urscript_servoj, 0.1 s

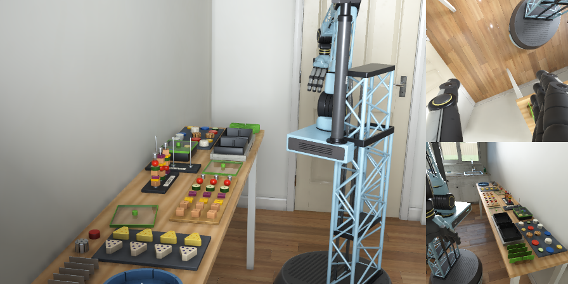R joints 81 12 29 111 -7 58 -139, 373 -454 1149, 0 0 -100, 0 100 0, 152, tips 0 -92 176, 30 90 178, 0 90 178, -30 90 178. Torso joints 511. Base. Camera -1099 2315 1688, 61 -75 -27, -77 -63 0
servoj([1.4107, 0.2139, 0.5041, 1.9367, -0.1206, 1.0201, -2.4239])
rq_move(0)
set_thumb([0.000, -0.092, 0.176])
set_index([0.030, 0.090, 0.178])
set_middle([0.000, 0.090, 0.178])
set_ring([-0.030, 0.090, 0.178])
set_torso([0.511])
set_base([0.000, 0.000, 0.0000])

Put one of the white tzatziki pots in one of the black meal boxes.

servoj([1.3919, 0.1902, 0.5155, 1.9664, -0.1103, 1.0118, -2.4140])
set_base([0.000, 0.000, 0.0001])
